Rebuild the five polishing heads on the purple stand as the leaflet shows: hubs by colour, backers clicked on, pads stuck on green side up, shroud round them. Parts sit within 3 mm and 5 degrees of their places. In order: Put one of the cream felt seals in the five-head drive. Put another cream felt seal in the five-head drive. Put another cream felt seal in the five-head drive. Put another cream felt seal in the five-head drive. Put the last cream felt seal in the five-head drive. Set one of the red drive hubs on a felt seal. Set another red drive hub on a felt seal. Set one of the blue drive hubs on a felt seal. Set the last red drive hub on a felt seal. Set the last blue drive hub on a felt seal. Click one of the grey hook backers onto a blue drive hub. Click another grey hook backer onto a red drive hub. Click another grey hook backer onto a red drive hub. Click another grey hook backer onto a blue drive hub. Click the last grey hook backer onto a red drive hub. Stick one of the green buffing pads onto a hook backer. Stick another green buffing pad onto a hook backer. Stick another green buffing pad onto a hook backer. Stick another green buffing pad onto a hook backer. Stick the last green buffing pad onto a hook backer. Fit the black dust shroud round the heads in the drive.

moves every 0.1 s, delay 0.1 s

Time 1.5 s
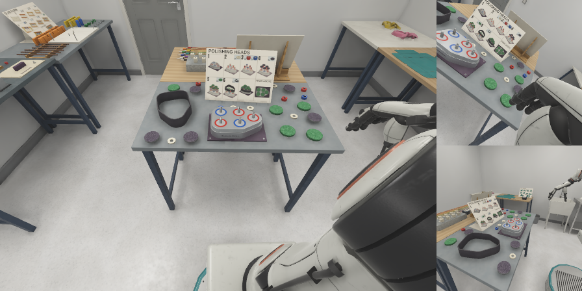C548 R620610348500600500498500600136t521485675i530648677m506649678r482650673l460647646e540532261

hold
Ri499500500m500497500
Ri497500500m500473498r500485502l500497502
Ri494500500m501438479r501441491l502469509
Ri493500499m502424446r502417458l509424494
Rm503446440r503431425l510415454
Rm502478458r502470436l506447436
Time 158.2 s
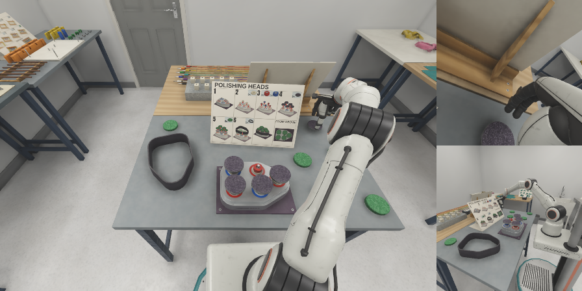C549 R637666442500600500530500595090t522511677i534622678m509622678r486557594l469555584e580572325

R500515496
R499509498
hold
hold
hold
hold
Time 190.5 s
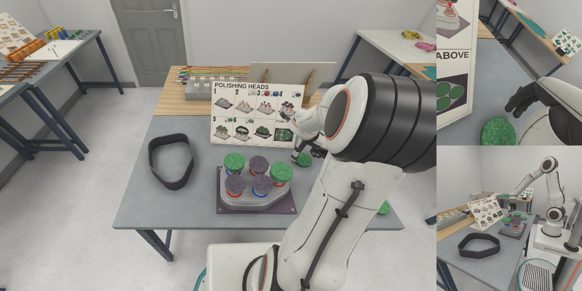C548 R604669384500600500592500539095t521508677i534624678m509624678r486557594l470556584e551538292

R500509499
hold
hold
Rt500503500i500497500m500497500
R500501499t500505500i500495500m500495500
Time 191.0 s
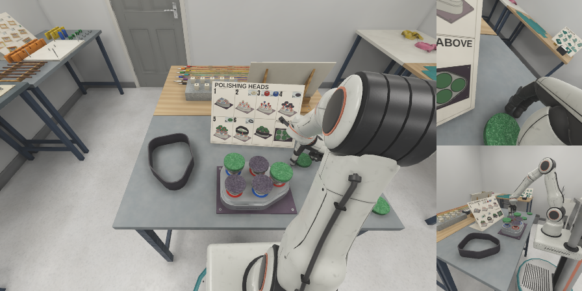C548 R604674384500600500592500539094t521508677i534624678m509624678r486557594l470556584e552539295

Ri500495500
Rt500504500i500495500m500495500
Rt500504500i500495500m500495500
Rt500504500i500495500m500495500
Rt500504500i500495500m500495500
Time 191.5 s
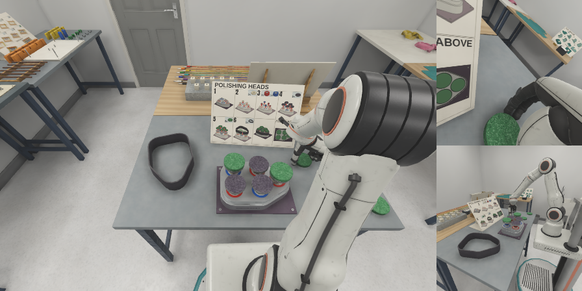C548 R604674384501600500592499539081t521515677i534616678m509618678r486557594l470556584e552539295

Rt500499500i500499500m500495500
Rt500499500m500495500
Ri500501500m500495500
R499498499m500499500
R497487499t501511499i499495499m500497499r500500498l500500499
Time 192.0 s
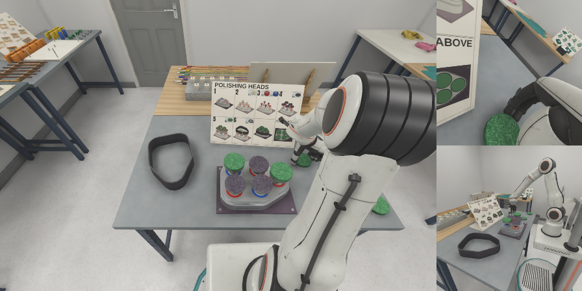C548 R604674384501600500592499538079t521514677i534615678m509612678r486557594l470556584e552539295

R494474498t501522498i499489499m500492498r500500496l500500496
R482465496500499501500t502530497i499486499m500487497r500500496l501500496
R468463494500497501500t501528497r500500496l501501496
R460465493500496500500t502529496i499484498m500484497r500500496l501501496
R456467493499496500500r500500496
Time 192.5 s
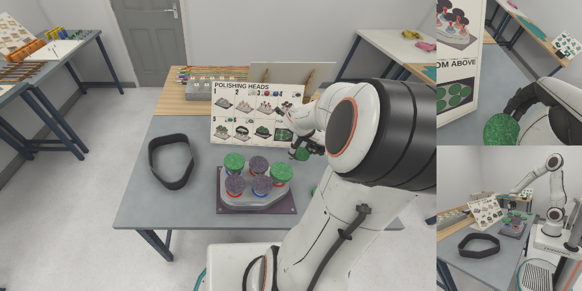C548 R594658383500600501591499541074t521518677i534614678m509613678r486557589l470556580e547535284

R453468492499496501500r500501496l500501497
R453469492499496501500r500501496l500501497
R454470491499496501500
R454471490499496502500r499501496l500501497
R454478483499496502500
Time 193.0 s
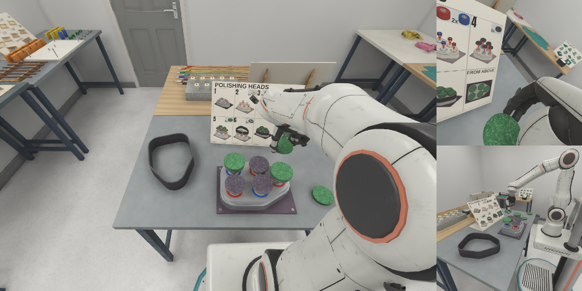C548 R570641378501600501588498547074t521517677i534613678m509612678r486558583l470558575e542532266

R455487475499496502500
R460498467499496501500r500502499l500501499
R467507463499496501500
R476512469
R485512478498498502500r499502499
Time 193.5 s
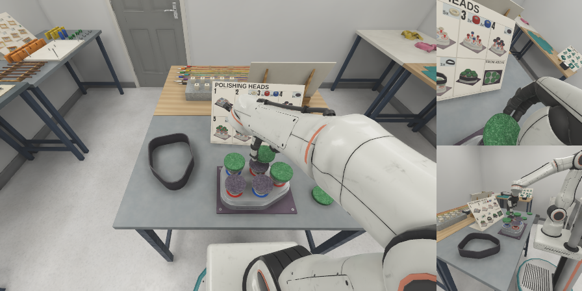C548 R548638363502600502585498553074t521517677i534613678m509612678r486560580l469559572e545533250

R492508489
hold
hold
R501500500
hold
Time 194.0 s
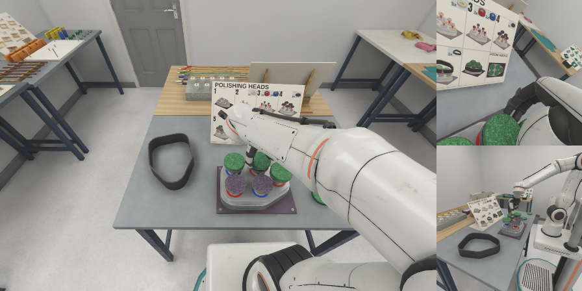C548 R545641359500600500584500554074t521517677i534613678m509612678r485561579l469559572e547533247

hold
R501500500
hold
R501500500
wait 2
R501504501
R502508502
R501509501
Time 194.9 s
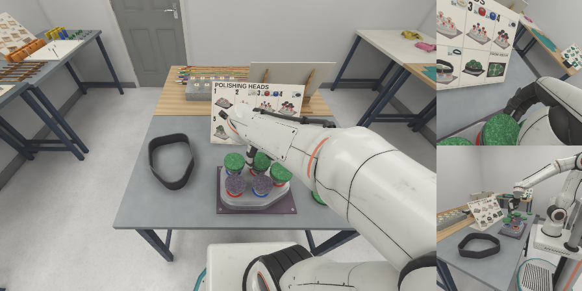C548 R545642359500600500584500554074t521517677i534613678m509612678r485561579l469559572e546533248

R501507500
R500506500
hold
R500501500
R500496500
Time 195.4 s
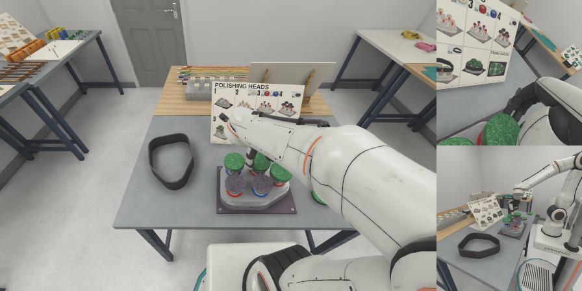C548 R546644360500600501584500554074t521517677i534612678m509611678r485561579l469559572e546533249

R500496500
R500496500
hold
Rt504530496i498486499
Rt503523497i498489499m499489497
R500498500t501508500i499496500m500496500
R500499500t500499500i501500500m500501500
Rt500499500i501501500
R500500500t500499500i500502500m500502500
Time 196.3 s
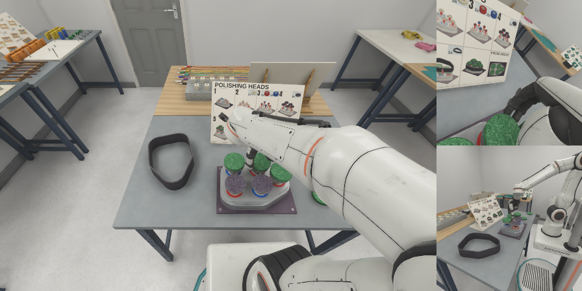C548 R546644360500600500584500554076t521515677i534613678m509612679r485561579l469559572e546533249

Rt500498500i500502500m500502500
R501498499t500495500i500506500m500507500r500499502l500499502
R503488499t500492500i500509500m500511500
R508477498t500495500i499507500m500508500r500497508l501497507
R525477494t501499500i499504500r500498505l501499504
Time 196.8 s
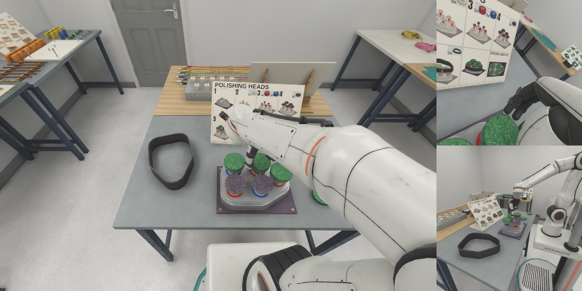C548 R546642359500600500584500554089t521510677i535620678m509621679r486560581l468559574e546533247

R542484489r501496506l501498507
R551492487r500498505l501499506
R553498487
R555502487501502499500r500500503
R555505487501504499500r500501502l501500501
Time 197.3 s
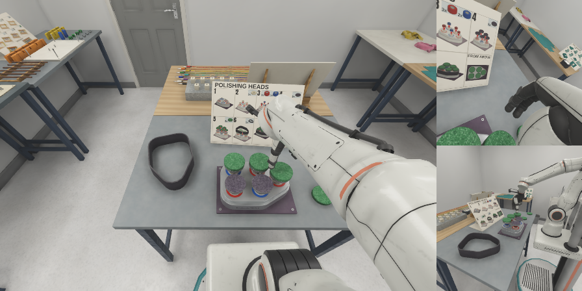C548 R567634354499600500584501554094t522509677i534624678m509624678r486556591l469556583e542536235

R553509487500507498500r500501502
R553513487500509498500r500501502
R552517487500511498500
R551518487500513498500
R551518488500513498500
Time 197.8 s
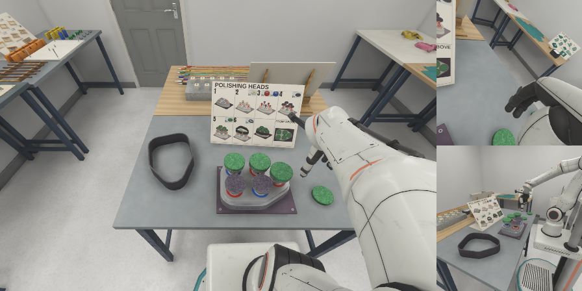C548 R596640347498600500590502543094t522509677i534624678m509624678r486557594l470556584e533535240

R551518488500513498500
R551519487500513498500
R552519487500513498500
R551519487499513498500
R550518488499513498500
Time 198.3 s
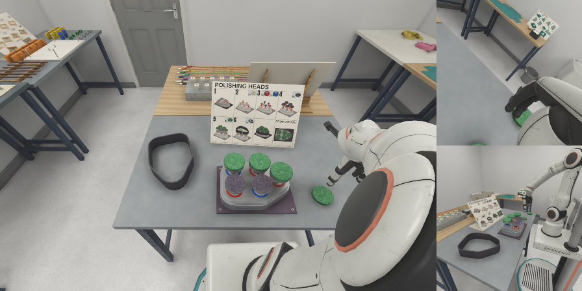C548 R624650341498600501598502521094t522509677i534624678m509624678r486557594l470556584e539532258

R550518488500513497500
R551518488500513497500
R548518488500512498500
R545518489499512498500
R536518491499509498500
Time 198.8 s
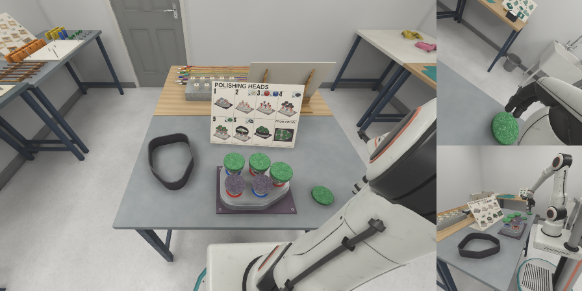C548 R651659334498600501600502497094t522509677i534624678m509624678r486557594l470556584e556534274

R523515495500506498500
R510508497
hold
hold
hold
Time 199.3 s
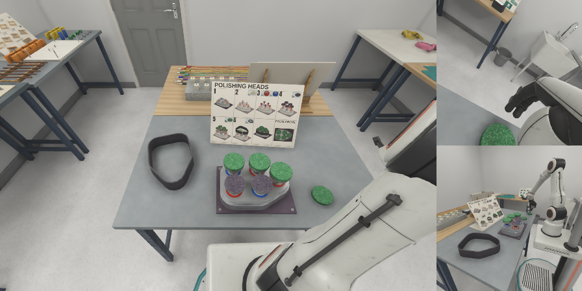C548 R663666331499600500599501487094t522509677i534624678m509624678r486557594l470556584e565537280

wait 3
R499499500
hold
R499499500
hold
hold
R495508495
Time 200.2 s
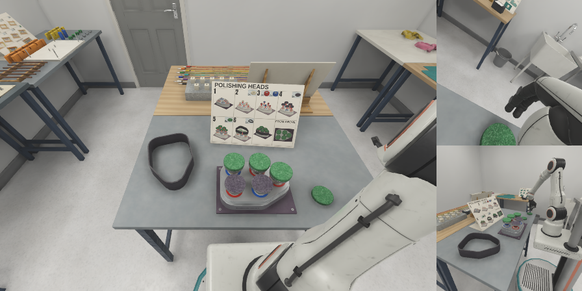C548 R662666331500600500599500487094t522509677i534624678m509624678r486557594l470556584e565537281

R492515492
R494518494500501500500
R498517497
R499511500
hold
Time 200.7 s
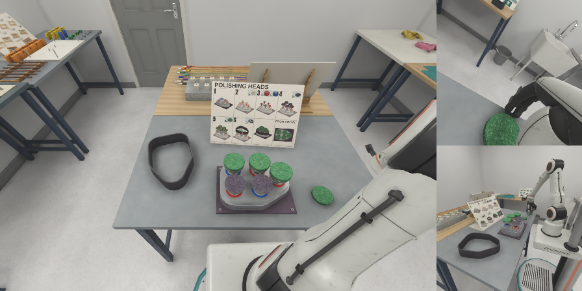C548 R660674329500600500599500487094t522509677i534624678m509624678r486557594l470556584e567538282

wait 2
Rt500502500i500497500m500497500
R500501499t500504500i500495500m500495500
Rt500504500i500495500
Rt500504500i500495500m500495500
Rt499504500i500495500m500495500
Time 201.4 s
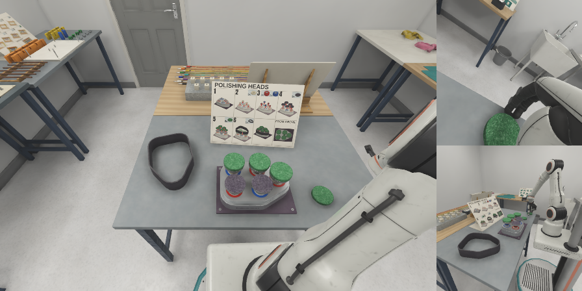C548 R661674329500600500599500487087t522512677i534620678m509621678r486557594l470556584e567538283

Rt499504500i500495500m500495500
Rt500504500i500495500m500495500
Rt500499500i500499500m500495500
Rm500495500
Ri500501500m500495500
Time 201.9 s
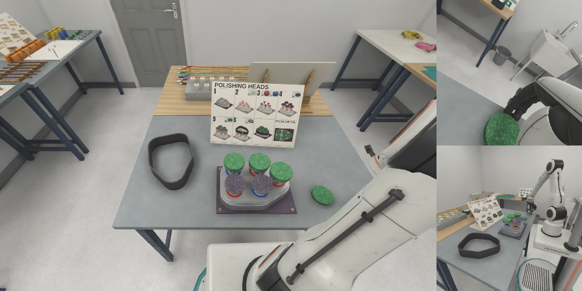C548 R661674329500600500599499487079t521515677i534614678m509615678r486557594l470556584e568538283

R498498500m500495500
R496488500t501505500i500498500m500498500
R492476500t501517499i499492500m500495499r500501497l500500498
R477470499500502500500t501527497i499487499m500490497r500500496l500500496
R461472498500503501500t501528496i499487498m500487496r500500496l501500496
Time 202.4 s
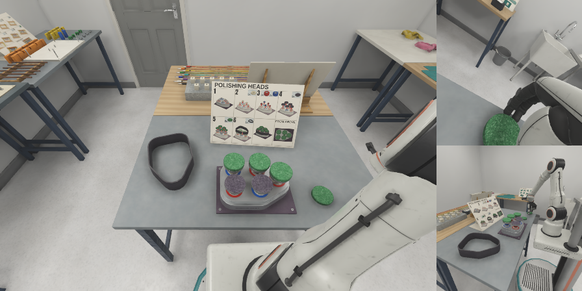C548 R659669329500600500599500487076t522516677i534613678m509612678r486557593l470556584e564537280

R451477498500504501500t501529496i499484498m500484496r500500496l501501496
R447481498500504501500r500500496l501501496
R447485498499504501500t502529496r500501496
R447485498499504502500r500501496l500501497
R447484498500504502500r499501496l500501497
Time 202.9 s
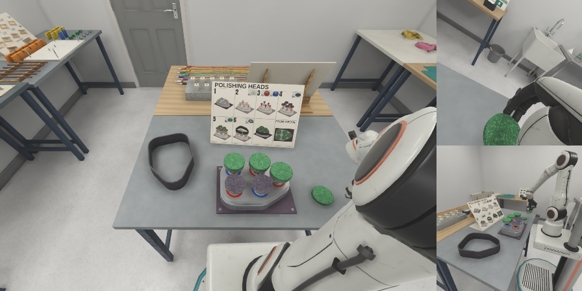C548 R634657328502600500598499479074t521517677i534612678m509612678r486557586l470557577e545532266

R447484498500504502500
R448485498499504502500r499501497l500501497
R447485498499504503500
R448485498499504503500
R447485498499504503500r500502498l500501499
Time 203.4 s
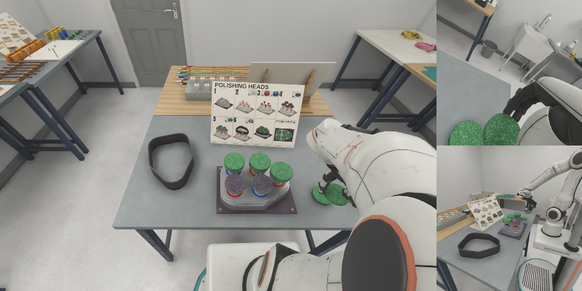C548 R605648327502600500596498471074t521517677i534612678m509612678r486559581l469559573e536533249

R447484498500504503500
R447484498500504503500
R448485499499504502500
R447485500499504502500
R448489504499504503500
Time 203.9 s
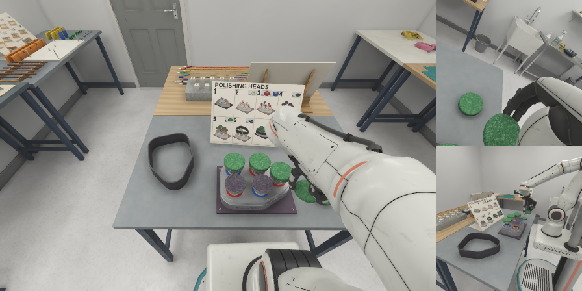C548 R576639326502600501593498463074t521517677i534612678m509612678r486560579l469560572e542535238

R448493509499505503500
R452501519499505503500
R459510526499504503500
R470514524499503502500
R481512517500502502500
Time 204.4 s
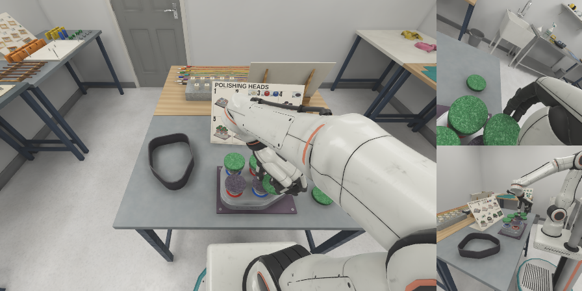C548 R550638333502600500590499456074t521517677i534612678m509612678r486560579l469560572e545532253

R492507509
R498502503
hold
hold
hold
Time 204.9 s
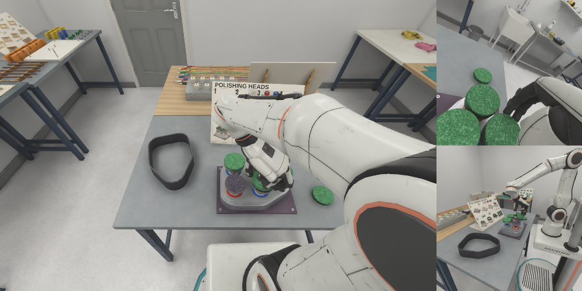C548 R545641338500600500589500454074t521517677i534612678m509611678r486560579l469560572e543532261

hold
R501500500
R502500500
hold
hold
Rt503530496i498485498r500501500
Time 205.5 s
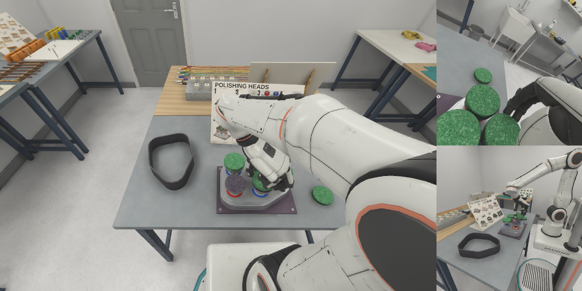C548 R545641338500600500589500454074t521517677i534612678m509611678r486560579l469560572e543532260

hold
R500502499
R500506498
R500509498
R500508499
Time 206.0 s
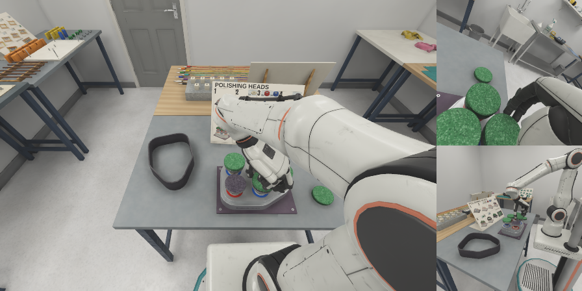C548 R545643337500600500589500454074t521517677i534612678m509611678r486561580l469560572e543532261

R500506499
R501505500
R501503500
R501497500
R501495500
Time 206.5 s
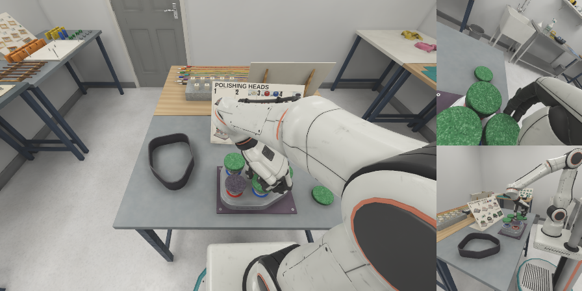C548 R545644337500600500589500454074t521517677i534612678m509611678r486561580l469560572e542532261

R501495500
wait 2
R500497500t501515499i499493500m500493499
R500499500t501500500i500499500m500499500
Rt500499500i500501500m500501500
Rt500498500i500501500m500501500
Rt500498500i500502500m500502500
R501498499t500498500i500502500m500502500
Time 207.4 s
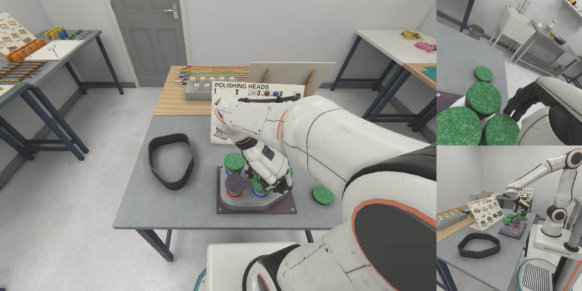C548 R545644337500600500589500454078t522514677i534614678m509613678r486561580l469560572e542532261

R502489499t500494500i500509500m500510500r500500504l501498504
R507479500i500509500m500510500r500499506l500498504
R522478501r500495507l501497508
R538484502t500499500r500497507l500499505
R547491502r499501505l500500504
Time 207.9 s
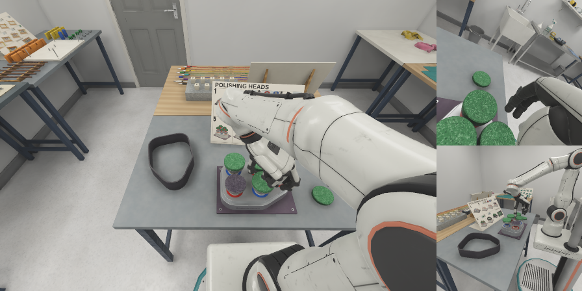C548 R549636337500600500589500454094t521508677i534624678m509624678r486559585l469557577e544532256

R550497502t500501500r500501505l501500502
R551500502r500500503l501500502
R552501502l501500502
R551504502r500499502l500500502
R549509502l500499502
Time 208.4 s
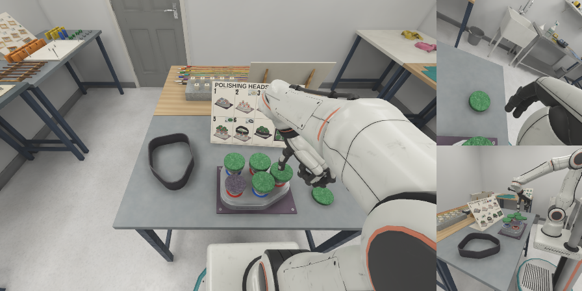C548 R576634338498600500589502454094t521509677i534624678m509624678r486558592l469557582e542532253

R545518502
R542527502l501499501
R537536502
R532540501
R528541500
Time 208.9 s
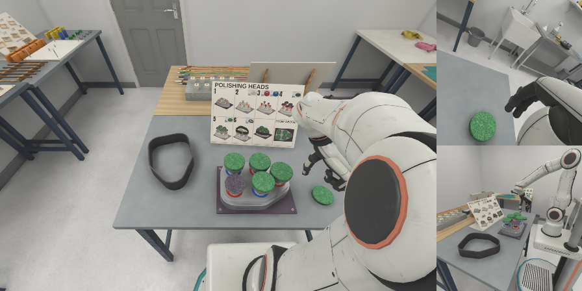C548 R599646340498600499589501454094t521509677i534624678m509624678r486557594l470555585e542532264

R525539500
R519533500
R512524500
R504512500
hold
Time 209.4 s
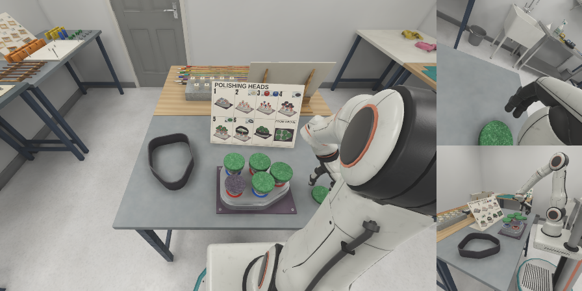C548 R611664340499600499589501454094t521509677i534624678m509624678r486557594l470555585e549534278

hold
hold
R498508496
R496517494
R497519496
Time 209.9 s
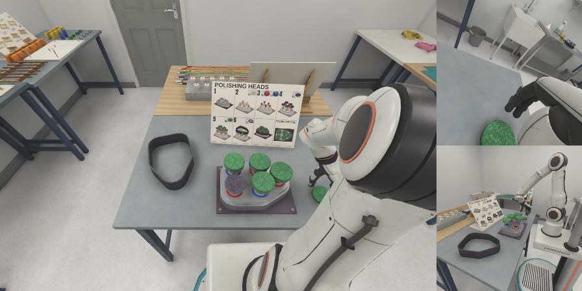C548 R611667340500600500589500454094t521509677i534624678m509624678r486557594l470555585e549534280

R499516498
R500509499
R500503499
hold
hold
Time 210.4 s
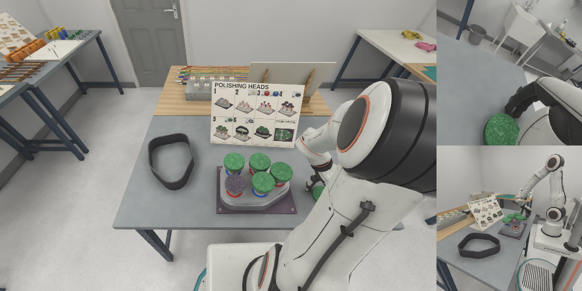C548 R611674339500600500589500454094t521509677i534624678m509624678r486557594l470555585e551535284

Rt500503500i500496500m500495500
R500501500
Rt500503500i500495500m500495500
Rt500503500i500495500m500495500
Rt500503500i500495500m500495500
Rt500503500i500495500m500495500
Rt500503500i500495500m500495500
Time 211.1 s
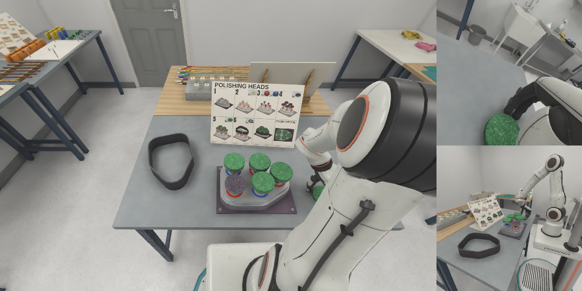C548 R611674339500600500589499454083t522513677i534617678m509618678r486557594l470555585e551535284

Rt500504500i500495500m500495500
Rt500499500i500499500m500495500
Rm500495500
R499498499t500506500i499497500m500498500r500500499
R498488499t501518498i499492499m500494498r500500496l500501497
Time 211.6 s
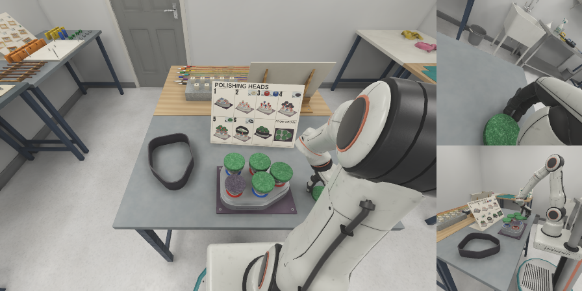C548 R611674339500600500589500454078t522513677i534614678m509612678r486557594l470555585e551535284

R496475500501501500500t501529496i499487498m500490497l501500496
R488463500500502500500t501529496i499486498m500487497r500500496l501501496
R479457499500502501500t501529496i499484498m500485497r500500496l501501496
R473456499500503501500t502529496r500500496
R469457499499504500500i498484498r500501496l500501497
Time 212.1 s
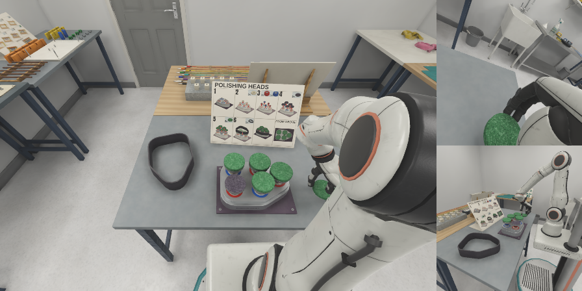C548 R605659338500600501588500452074t521517677i534613678m509612678r486557589l470556580e545533272

R467459500499503501500r500501496l500501497
R466460500499503501500
R462464499499504501500r499501496l500501497
R456470500499504502500
R452482500499504502500r499501497l500501497
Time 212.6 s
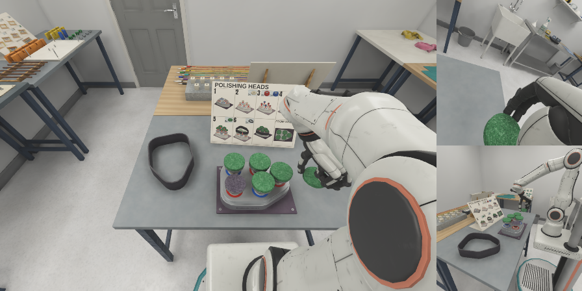C548 R587637338501600501584499446074t521517677i534612678m509612678r486558583l470558575e541532258

R449492499499504501500
R447500499500504501500r500502499
R448504499500504502500
R447506499499504502500
R446506499499504502500t503529496r500502499
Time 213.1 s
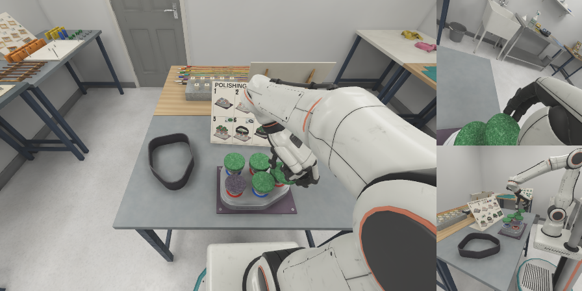C548 R559632338502600501580499440074t521517677i534612678m509612678r486560580l469559572e543532258

R445506499499504502500
R448505499500503502500
R448507499500503502500
R452510498500503502500
R466514499500503502500
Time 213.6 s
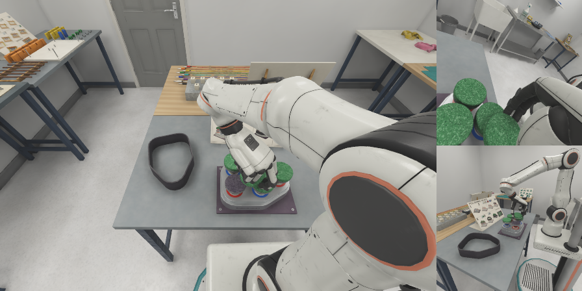C548 R530635338502600500575499434074t522517677i534612678m509611678r486561579l469559572e539532268

R482515499
R493511500
hold
hold
R501499499
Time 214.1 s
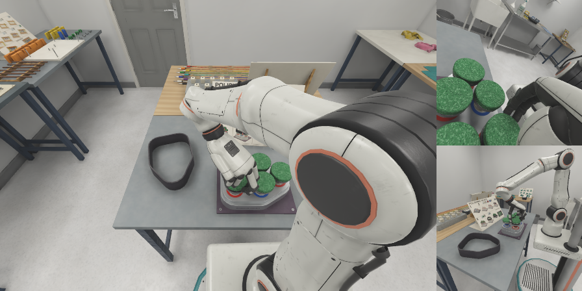C548 R520641337501600500574499432074t522517677i534612678m509611678r486561579l469559572e536533274

R501499499500500501500
hold
R501503500
R500507499
R501509499
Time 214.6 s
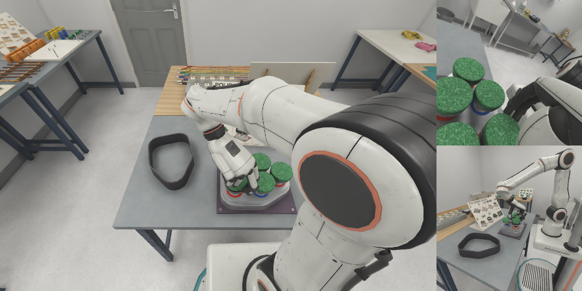C548 R520642337500600500574500432074t522517677i534612678m509611678r486561579l469559572e536533274

R501508499
R501506500
R501505500
R501503500
R501497500
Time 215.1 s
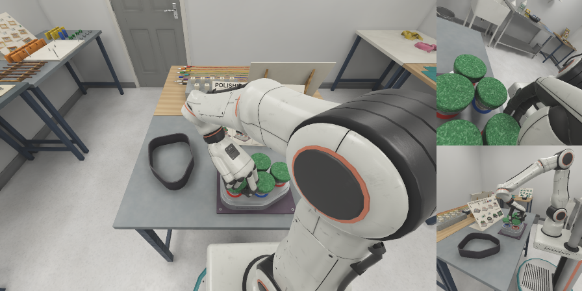C548 R520644337500600500574500432074t522517677i534612678m509611678r486561579l469559572e535533275

R500495499
R500495499
hold
R501495500
hold
R501496500t500515499i499492500m500493499
R501498500t501500500i501500500m500499500
R501500500t500499500i500501500m500501500
Rt500499500i500502500m500501500
Rt500498500i499502500m500502500
